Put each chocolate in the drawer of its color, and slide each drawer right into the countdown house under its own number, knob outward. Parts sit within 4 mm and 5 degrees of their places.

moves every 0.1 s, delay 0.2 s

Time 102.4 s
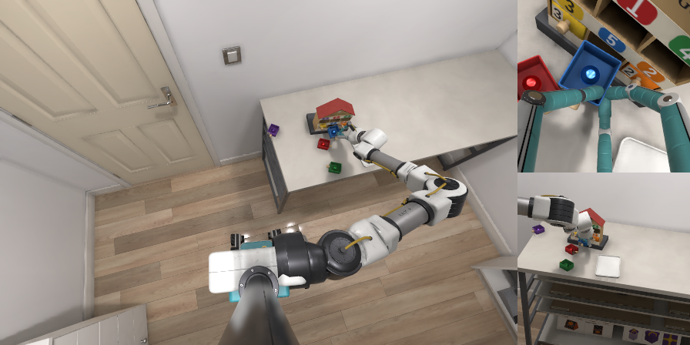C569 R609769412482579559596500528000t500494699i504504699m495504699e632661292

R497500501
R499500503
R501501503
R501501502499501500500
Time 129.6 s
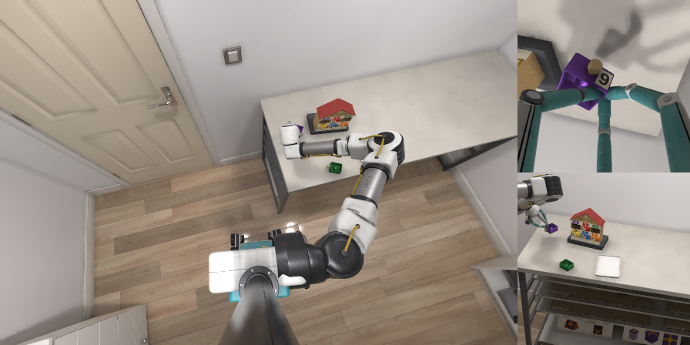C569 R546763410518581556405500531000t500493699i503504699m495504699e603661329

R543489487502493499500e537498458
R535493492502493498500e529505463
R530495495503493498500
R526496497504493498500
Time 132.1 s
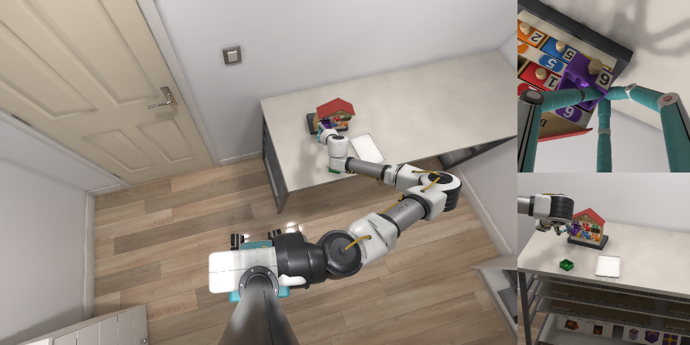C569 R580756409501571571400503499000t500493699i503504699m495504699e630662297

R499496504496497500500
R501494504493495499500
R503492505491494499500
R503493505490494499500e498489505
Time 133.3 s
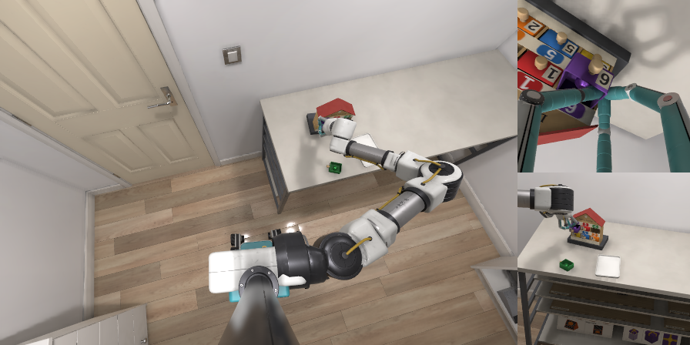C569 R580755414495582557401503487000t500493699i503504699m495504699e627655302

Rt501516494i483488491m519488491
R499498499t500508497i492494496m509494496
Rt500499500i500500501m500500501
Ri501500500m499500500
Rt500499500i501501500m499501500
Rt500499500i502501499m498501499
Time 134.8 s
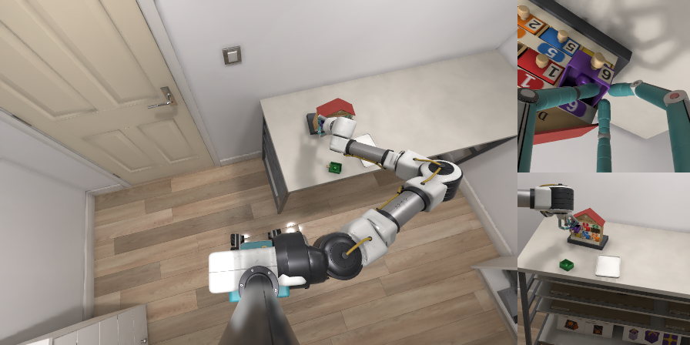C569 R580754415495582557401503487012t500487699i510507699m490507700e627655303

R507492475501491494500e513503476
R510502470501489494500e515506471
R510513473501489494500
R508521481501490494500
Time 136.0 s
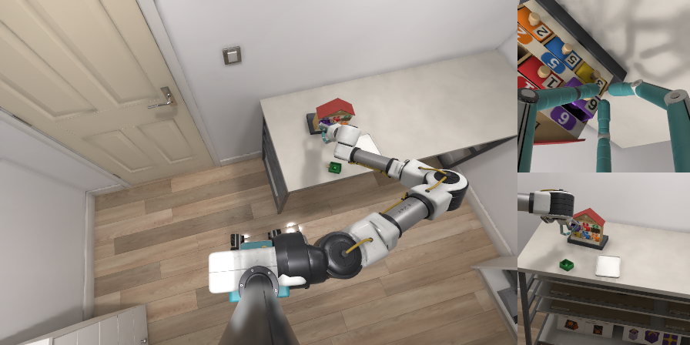C569 R584758410493582557406514469012t500488699i511507699m489507699e631657297

R498498509
R499498506
hold
hold
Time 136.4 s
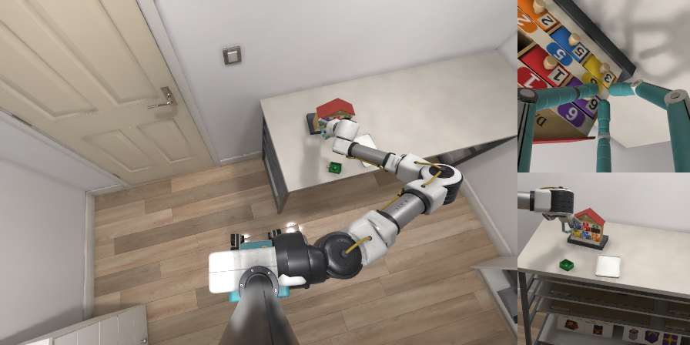C569 R584757415493582557406514469013t500487699i511507699m489507699e628657301

R498498498500501500500t500499500i501500500m499500500
R499497494498505501500t500498500i502500500m498501500
R499497488495511503500
R501497480492519505500
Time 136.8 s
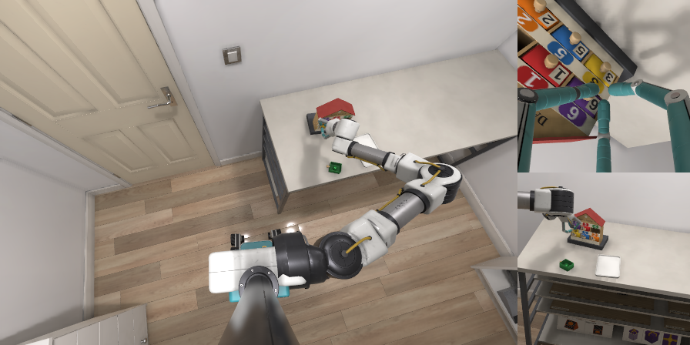C569 R583757415494582557406514469014t500487699i511507699m489507699e628657301

R502499475490527506500
R502501474489532507500
R502503475489535506500e494498510
R502504476490537505500e492498513
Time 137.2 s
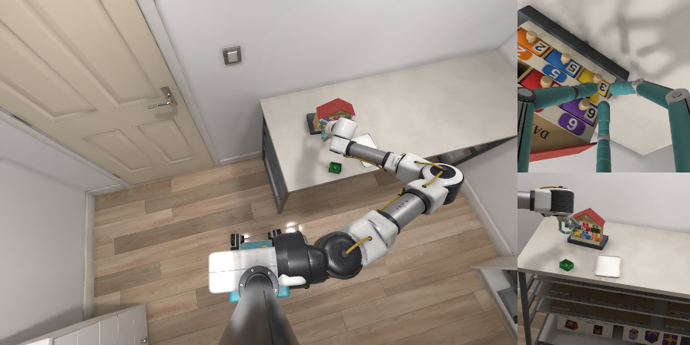C569 R585757408501587550401506492017t500485699i513507699m487507700e628657301

R503505476491538503500e491499514
R503506476492538502500e490501515
R502506477493538501500e489503516
R502506477495538499500e487503518
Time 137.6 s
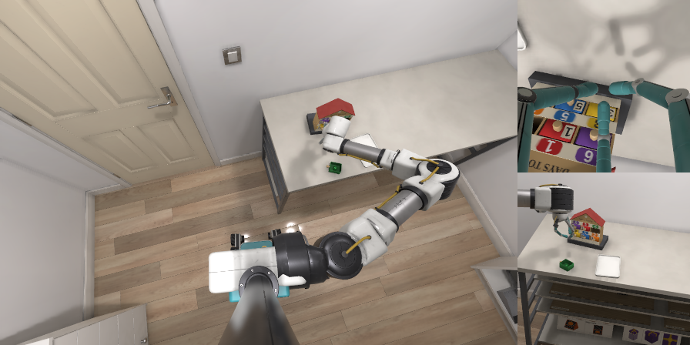C569 R587760399515592536406501534017t500485699i513507699m487507700e626656304

R502506478496538498500
R502506478498539496500
R503507478499539495500
R503508478501538493500
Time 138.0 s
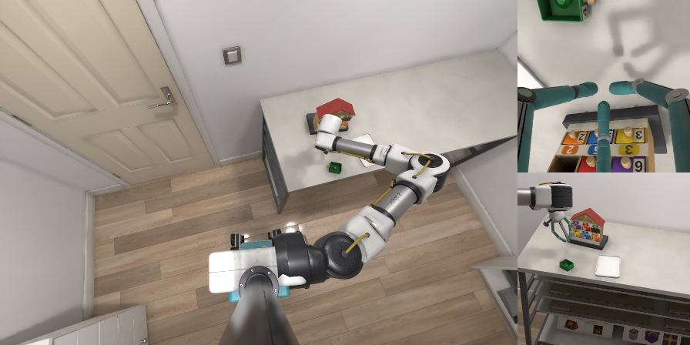C569 R589762391528594521431505572017t500485699i513507699m487507700e622657310

R503508478502538491500e484508517
R503510478503537490500e482508519
R503510480504537489500
R504511482505534488500
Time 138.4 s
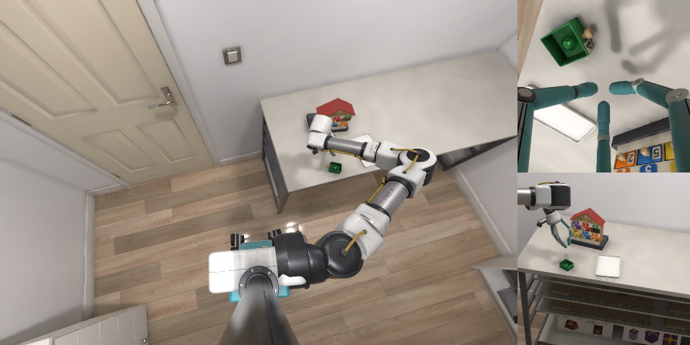C569 R591765382542591506471508595017t500485699i513507699m487508700e617660315

R504511485505530488500
R504511489505523490500
R503509493504516493500
R502506496502509496500
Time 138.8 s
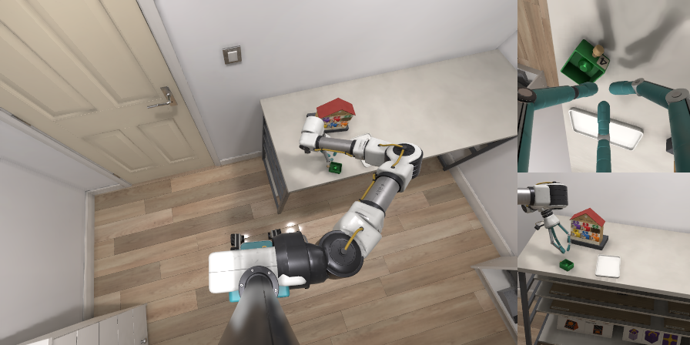C569 R594769376553584492511503599017t500485699i513507699m487508700e611663321

hold
hold
hold
R505507498501500500500
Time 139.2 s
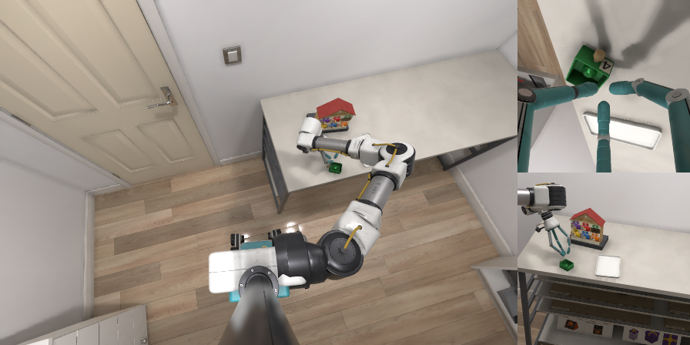C569 R595771374556582487522500598017t500485699i513507699m487508700e608666323

R510516497501501500500
R513522496
R510521497
R507516498
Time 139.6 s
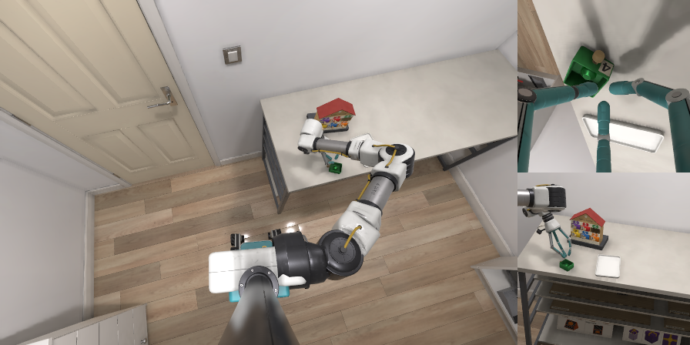C569 R597775374556582487522500597017t500485699i513507699m487508700e608667323

R504510498
R502505498
hold
hold
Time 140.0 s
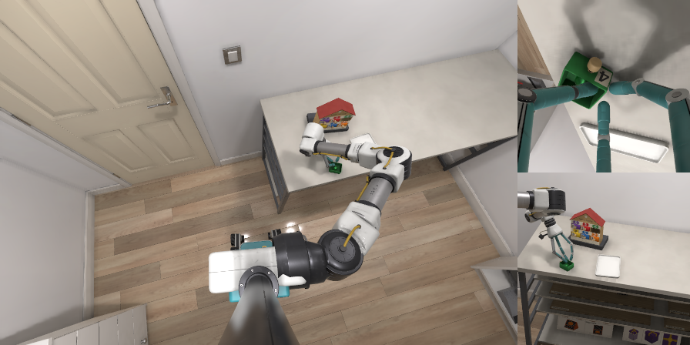C569 R600780373556582487523500597017t500485699i513507699m487508700e608670322

Rt500502500i498499500m502499500
Rt500504500i496498500m504497500
R499498499t500504500i496498500
Rt500504500i496498500m504497500
Rt500504500i496498500m505498500
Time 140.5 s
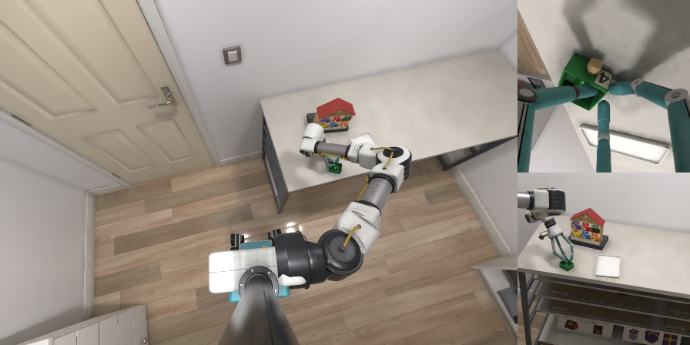C569 R600781373556582487522500597013t500487699i511506699m489507700e608671322

Rt500504500i496498500m505498500
Rt500499500i496497500m505497500
Rt500503499i497497498m503497498
Rt500510496i490493495m510493495
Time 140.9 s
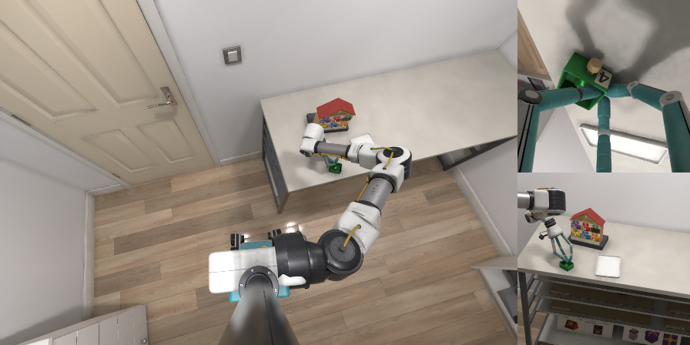C569 R600781373556582488522500597004t500491700i507504700m494504700e608671322

Rt500517493i483490491m516490491
Rt500518493i481489491m519489491
Rt500516494i481488491m518488491
hold
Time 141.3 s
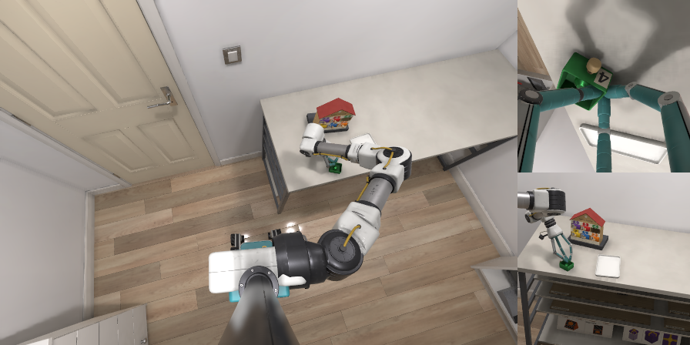C569 R600781373556582488522500597000t500492699i505503699m496503699e608671322

hold
R499491500500495500500i482488491m519488490e503493499
R500484501500489500500
R501479503500483499500
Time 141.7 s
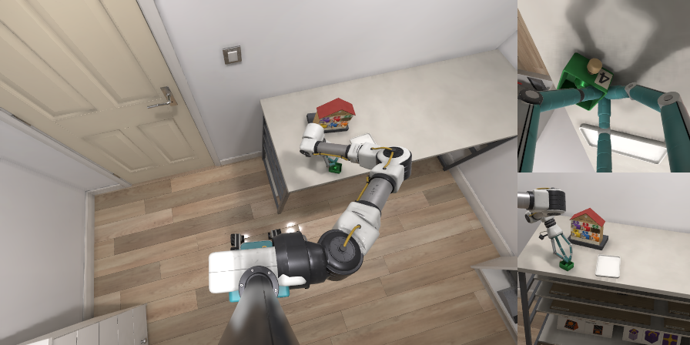C569 R600781373556582488522500597000t500493698i504503699m496503699e608671322

R502480504500480499500
R502482507500479499500
R503484508500479499500
R503486509500480499500
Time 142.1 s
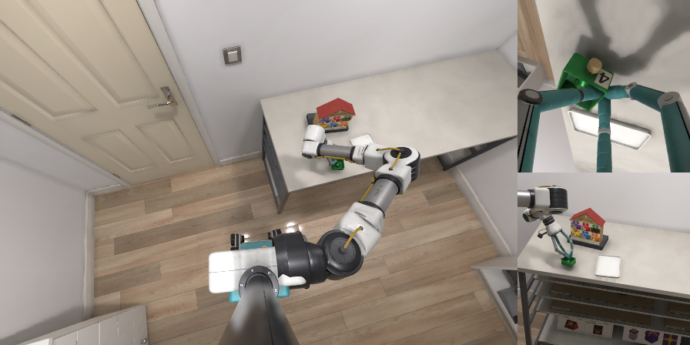C569 R601775376558582499503499600000t500493698i504503699m496503699e612667320

R503487509500481499500
R504489509500482499500
R504489509500482499500e511491489
R504490508500482499500e512492487
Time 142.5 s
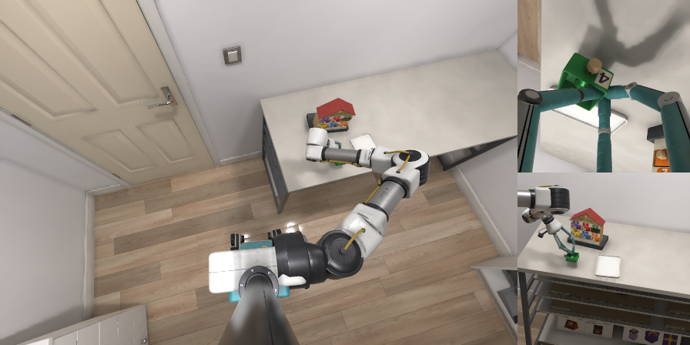C569 R602770380557581512479500598000t500493698i504503699m496503699e616664316

R503490508501483499500e512497486
R503491508501483499500e514503482
R503491509501484499500e513503483
R504491508501484498500
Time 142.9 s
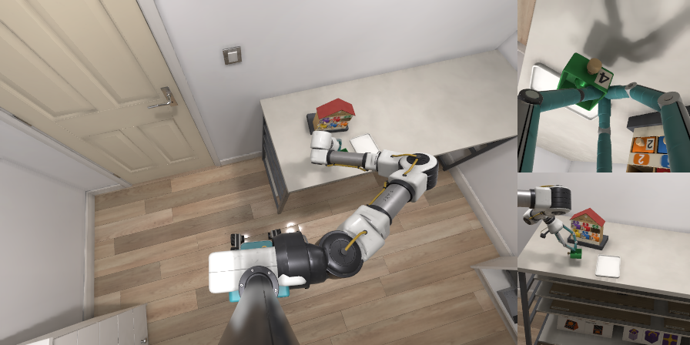C569 R604768384554581524459500591000t500493698i504503699m496503699e620662312

R504491508501484498500
R503491508501484499500
R503491508501485499500
R504492508501485499500
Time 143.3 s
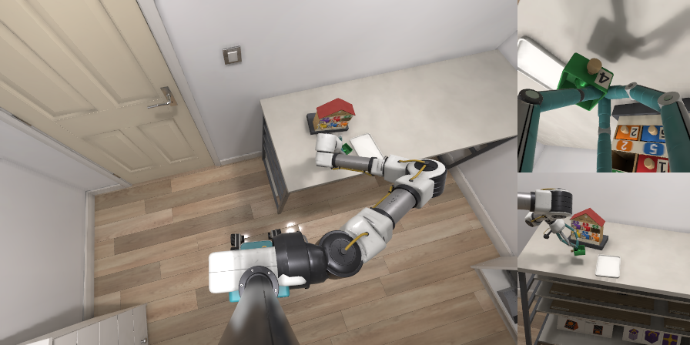C569 R605765388550579535442500582000t500493698i504503699m496503699e624662307

R504492508502485498500
R503492508502485499500
R503492507502486499500e510503482
R503493507501487499500e510502482
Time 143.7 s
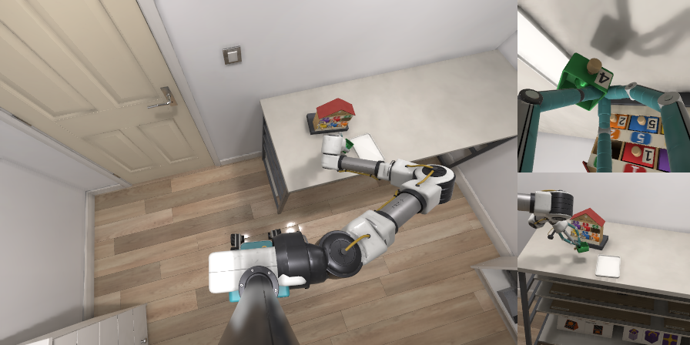C569 R606763392544578544428500570000t500493698i504503699m496503699e627661302

R503493507501487499500
R503493508502487499500
R503493508502487499500
R503493507502487499500
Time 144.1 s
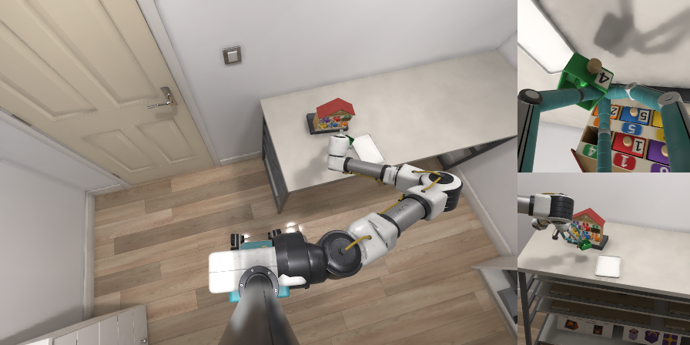C569 R606760396537577552418500558000t500493698i504503699m496503699e630661296

R503493507502487499500
R503493507502488499500
R503494507502488499500
R503495507502488499500
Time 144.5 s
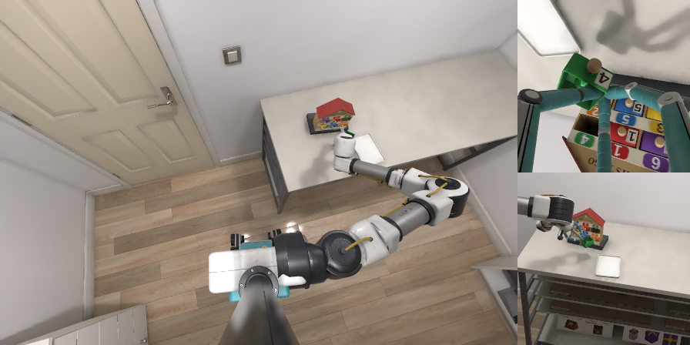C569 R607758399529576558410500544000t500493698i504503699m496503699e633660292

R502495507502488499500
R502495507502489499500
R502495506502489500500
R502495506502490500500
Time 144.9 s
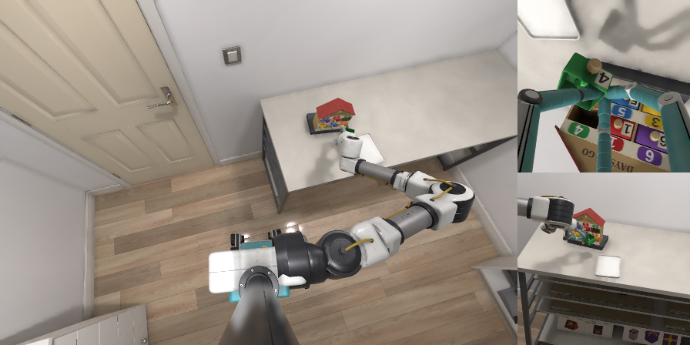C569 R608757402521574564405501531000t500493698i504503699m496503699e634660288

R502496507502490500500
R502496508502490499500
R501497508502490499500
R501498507502490500500
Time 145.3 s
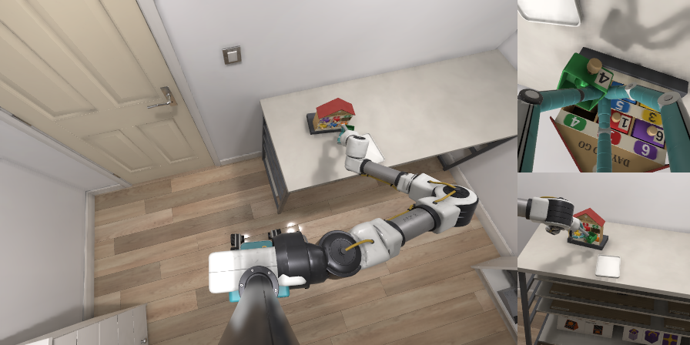C569 R608756406514573567402500520000t500493698i504503699m496503699e635659286

R501498507502490500500
R501499508502491500500
R500499508502492500500
R499499506
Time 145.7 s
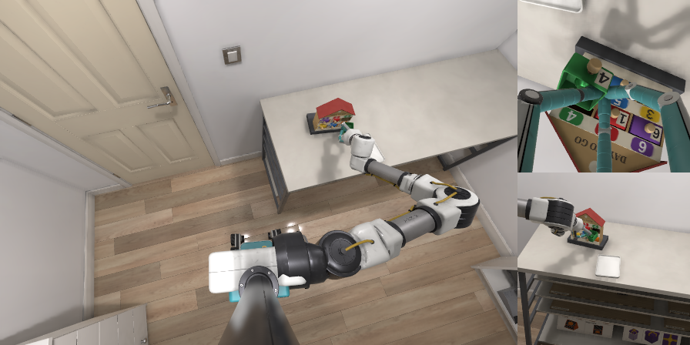C569 R609756409506571570400501508000t500493698i504503699m496503699e636659285

R498499502501497500500
hold
hold
hold
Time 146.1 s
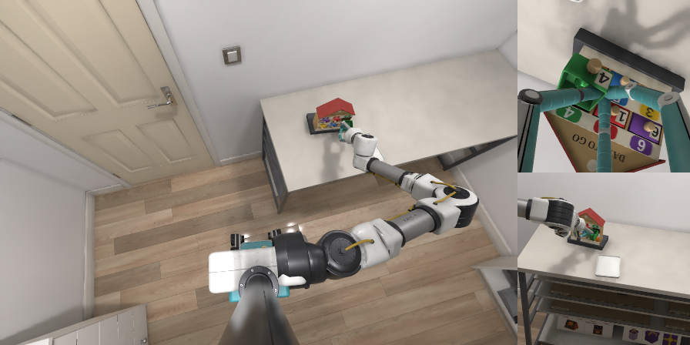C569 R608756411501570571400500502000t500493698i504503699m496503699e635660285

R500498499
R500498501499500500500t500515495i481488491
R501497504498500500500
R500497506
R499497506t500515494
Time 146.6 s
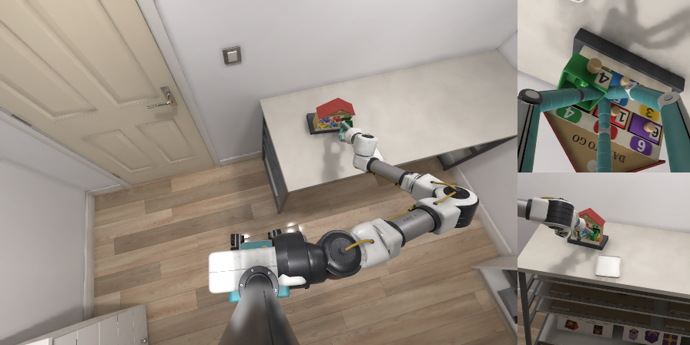C569 R608756411501571571400500501000t500492699i504503699m496503699e635660285

R497500504
R496501502
R496501502499500500500
R497499503498499500500
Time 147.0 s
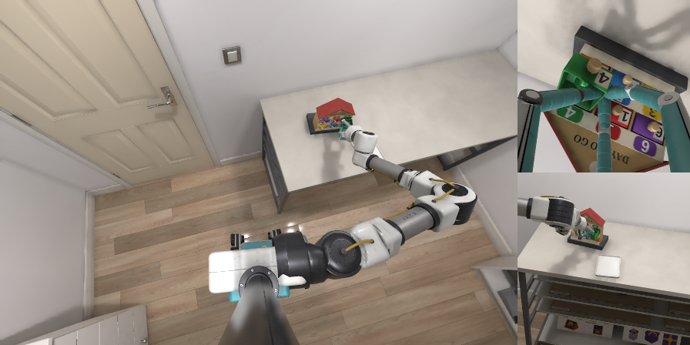C569 R608756413501572570400500501000t500493699i504503699m496503699e635659287

R499496505496498500500
R501494505494496500500
R503493505492495500500e496492511
R503493505490494499500e495491512
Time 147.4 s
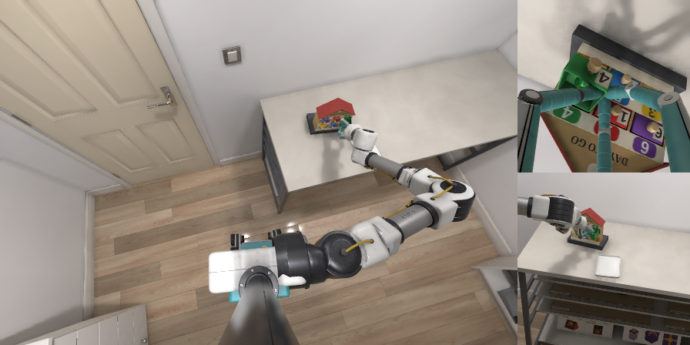C569 R608756415500574568400500500000t500493699i504503699m496503699e634659289

R502493505490493499500e494491514
R501493505491494499500e494494513
R500495505
R498497505497498500500
